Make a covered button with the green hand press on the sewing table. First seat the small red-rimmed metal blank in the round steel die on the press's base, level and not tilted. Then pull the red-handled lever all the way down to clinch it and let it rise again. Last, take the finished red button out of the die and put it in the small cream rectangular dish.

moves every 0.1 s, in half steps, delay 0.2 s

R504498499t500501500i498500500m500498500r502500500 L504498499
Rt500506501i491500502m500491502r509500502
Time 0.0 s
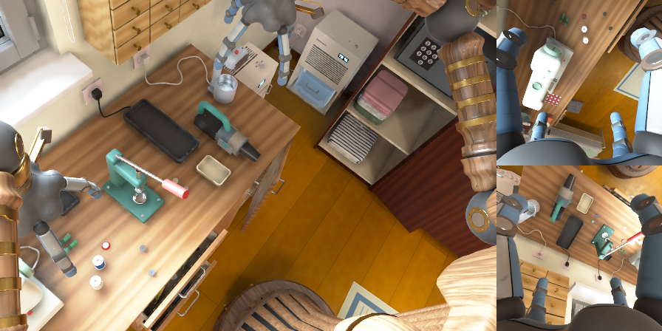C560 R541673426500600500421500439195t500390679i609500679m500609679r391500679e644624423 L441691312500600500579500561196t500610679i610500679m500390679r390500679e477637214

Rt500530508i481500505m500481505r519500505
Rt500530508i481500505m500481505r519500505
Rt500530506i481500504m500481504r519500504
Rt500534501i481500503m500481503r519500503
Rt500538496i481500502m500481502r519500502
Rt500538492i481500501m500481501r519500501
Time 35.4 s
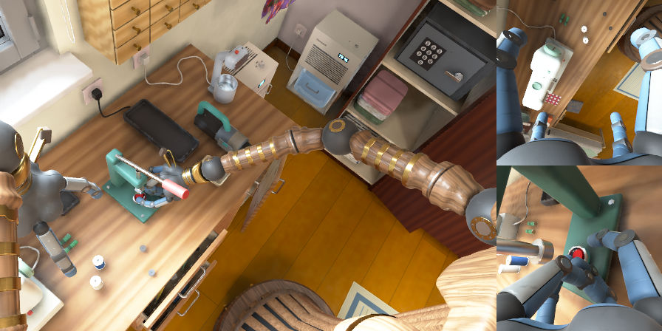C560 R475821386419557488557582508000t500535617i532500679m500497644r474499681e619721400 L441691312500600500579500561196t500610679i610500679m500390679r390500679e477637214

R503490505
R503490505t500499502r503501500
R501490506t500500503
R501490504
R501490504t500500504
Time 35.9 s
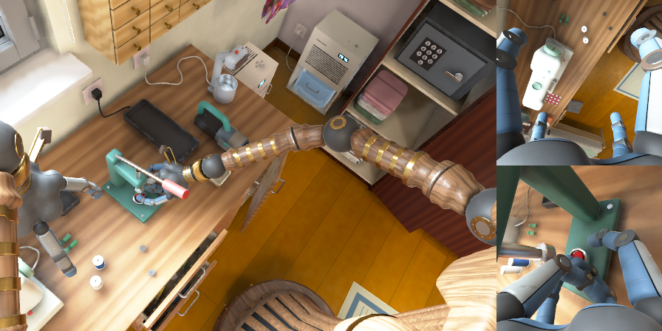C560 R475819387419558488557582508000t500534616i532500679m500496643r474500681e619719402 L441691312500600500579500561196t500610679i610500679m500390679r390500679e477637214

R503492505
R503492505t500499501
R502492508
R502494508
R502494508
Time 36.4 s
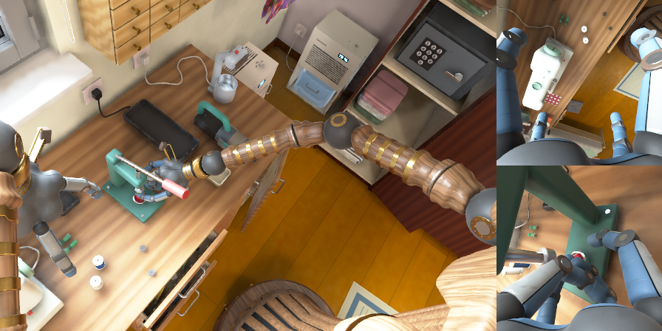C560 R475817389419558488557582508000t500534617i532500679m500497644r475500681e618717403 L441691312500600500579500561196t500610679i610500679m500390679r390500679e477637214

R501496506
R503496505t500500503
R503496504
Rt500500504
Rt500500505
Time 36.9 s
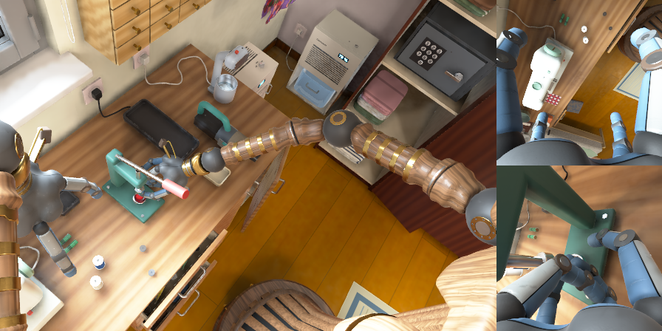C560 R474817391419558488557582508000t500534616i532500679m500496643r476500681e617715403 L441691312500600500579500561196t500610679i610500679m500390679r390500679e477637214

hold
Rt500499501
R504492499t500498502
R505488497t500498502
R505488487t500499501
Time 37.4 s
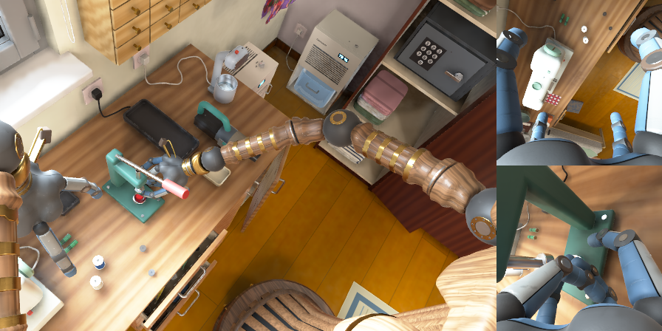C560 R474816391419558488557582508000t500535617i532500679m500497644r476500681e617715403 L441691312500600500579500561196t500610679i610500679m500390679r390500679e477637214

R507494474t500500502
R508498470
R508500472t500500504
R506498482t500500504
R505498493
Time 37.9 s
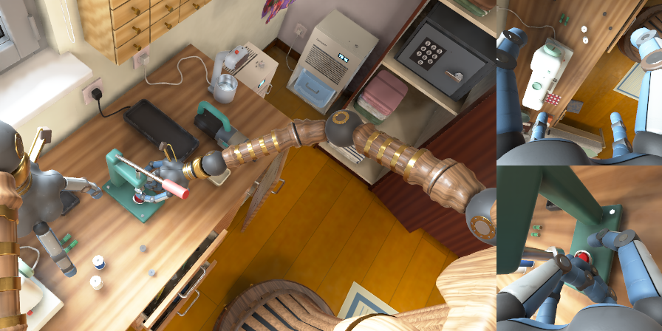C560 R475815386419558488557582508000t500534616i532500679m500496643r476500681e620716404 L441691312500600500579500561196t500610679i610500679m500390679r390500679e477637214

Rt500499501
hold
R502500500
R503510495
R507520492
R507524492t500500503
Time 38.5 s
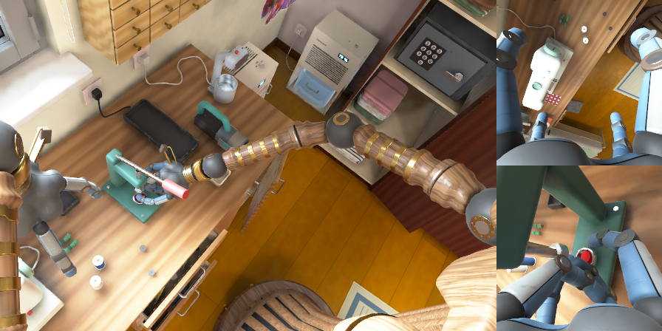C560 R475815385419558488557582508000t500534616i532500679m500496644r476500681e620718404 L441691312500600500579500561196t500610679i610500679m500390679r390500679e477637214

R505520495
R504514499t500500504
R504510501
Rt500499501
Rt500498501
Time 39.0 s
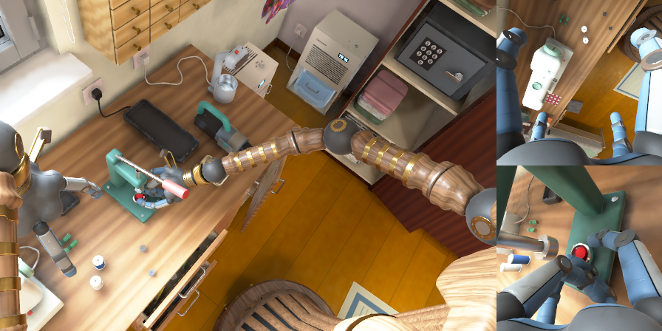C560 R476821384419558488557582508000t500535617i532500679m500497644r476500681e620722401 L441691312500600500579500561196t500610679i610500679m500390679r390500679e477637214

R502498500r500501500
Rm500499499r501501500
Rt500500502r502502500
Rt500500503
hold
Rt500500504
hold
Rt500500504
Rt500499501
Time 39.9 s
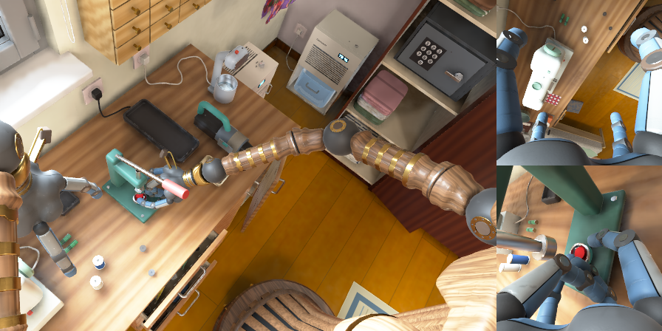C560 R476821384419558488557582508000t500534617i532500679m500496644r478500681e620722400 L441691312500600500579500561196t500610679i610500679m500390679r390500679e477637214

hold
Rm500499498
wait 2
R502494502t500500502
R502492502t500500503
R503490504t500500504
R503490504
R503492504t500500504
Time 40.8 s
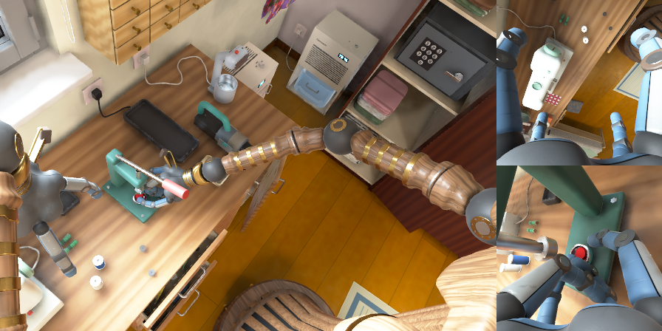C560 R476821384419558488557582508000t500534617i532500679m500496644r478501681e620722401 L441691312500600500579500561196t500610679i610500679m500390679r390500679e477637214

Rt500499501
hold
R502496500
R502492502t500499501
R503490504t500499502
R503490505t500500502
